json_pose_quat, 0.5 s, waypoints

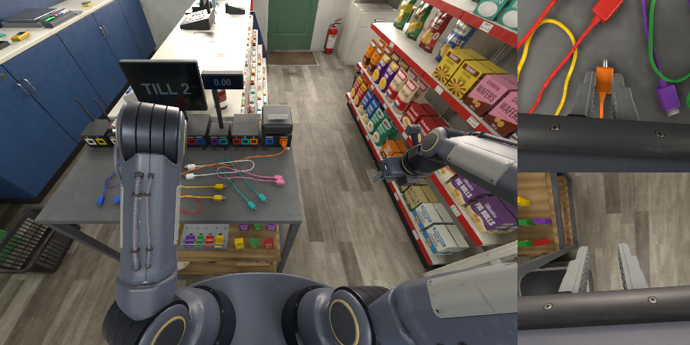R 415 -383 1010, 34 0 -94, 1 -100 0, 31. L 515 346 897, -7 33 -94, 98 22 0, 17. Base. Head 0 52. Camera 48 -1 1506, 62 0 -79, 0 -100 0
{"right": {"position": [0.415, -0.383, 1.010], "rotation": [0.002, -0.985, -0.004, -0.174], "gripper": 0.031}, "left": {"position": [0.515, 0.346, 0.897], "rotation": [0.135, -0.614, -0.770, -0.110], "gripper": 0.017}, "base": [0.000, 0.000, 0.000], "head": [-0.002, 0.902]}

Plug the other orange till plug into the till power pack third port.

{"left": {"position": [0.515, 0.346, 0.898], "rotation": [0.135, -0.615, -0.769, -0.110], "gripper": 0.032}, "head": [-0.003, 0.899]}
